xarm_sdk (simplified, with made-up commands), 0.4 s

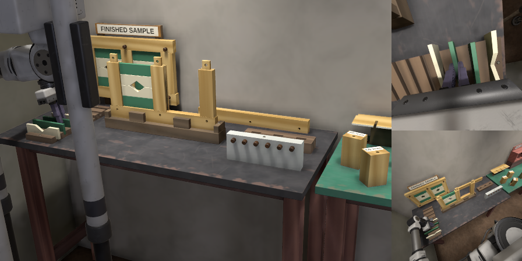R 591 358 45, 0 -24 -97, -100 0 0, 8. Base. Camera -643 -821 630, 82 43 -37, 45 -89 -4
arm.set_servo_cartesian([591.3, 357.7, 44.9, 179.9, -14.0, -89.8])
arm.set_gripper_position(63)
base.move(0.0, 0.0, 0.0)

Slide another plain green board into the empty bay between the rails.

arm.set_servo_cartesian([595.5, 341.3, 90.8, 180.0, -14.0, -89.9])
arm.set_gripper_position(1)
base.move(-0.1, 0.0, 0.0)
